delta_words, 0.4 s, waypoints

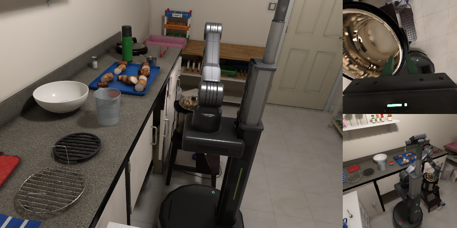R 337 843 1675, 0 100 0, 93 0 -37, 30. Base. Camera 1640, 3 50 86, 100 -6 0

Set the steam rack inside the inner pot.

R left 90 up 94 near 78 tipaway 1 ccw 7 tipleft 1 close 8 B500500500
